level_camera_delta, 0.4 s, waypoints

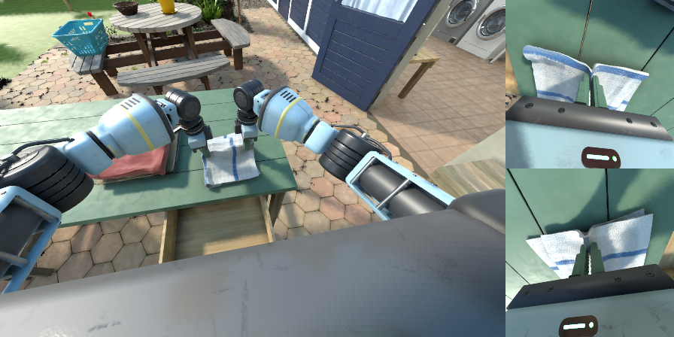R -26 483 448, -8 100 -1, 23 1 -97, 6. L -172 484 409, 8 100 2, -24 0 97, 5. Base. Head -10 55. Camera 1339, 0 82 57, 100 0 0

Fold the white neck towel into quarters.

R501460498500500500501 L500460498499500500499 B500500500 E501500
